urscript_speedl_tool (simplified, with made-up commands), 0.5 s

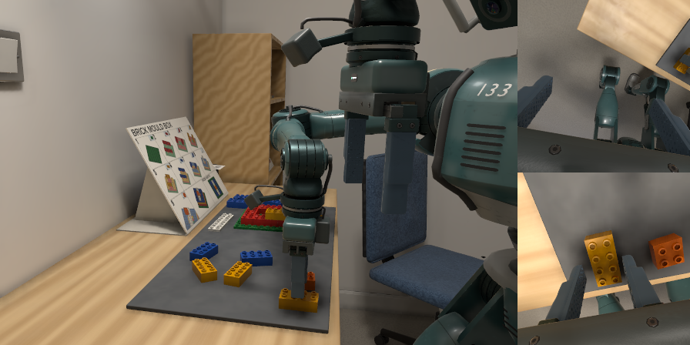R 72 317 641, 0 100 1, 19 -1 98, 42. L 117 97 417, 0 100 0, -8 0 100, 110. Base. Camera 368, 0 20 98, 100 -2 0

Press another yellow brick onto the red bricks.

right: speedl(in_tool([0.000, -0.001, 0.030, 0.00, 0.00, 0.00]), a=5)
right: rq_move(157)
left: speedl(in_tool([0.000, 0.000, 0.000, 0.00, 0.00, 0.00]), a=5)
left: rq_move(0)
set_base([0.000, 0.000, 0.000])
